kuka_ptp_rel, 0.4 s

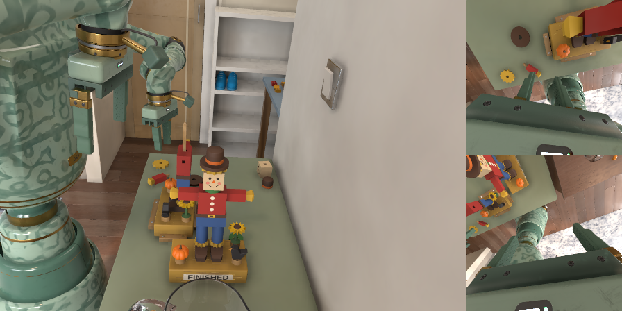R joints 124 57 -94 121 -107 125 -159, 361 -243 394, -9 0 -100, 0 -100 0, 110. L joints 71 48 -83 137 103 -113 -72, 328 162 165, 6 -3 -100, -27 -96 1, 36. Torso joints 340. Base. Camera 604 -717 635, -7 88 -48, 99 12 8

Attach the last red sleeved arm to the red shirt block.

R: PTP_REL {A1 0.06, A2 0.01, A3 0.02, A4 0.00, A5 0.02, A6 0.05, A7 -0.02}
L: PTP_REL {A1 -7.38, A2 2.45, A3 -2.65, A4 -1.71, A5 -9.38, A6 3.65, A7 29.59}
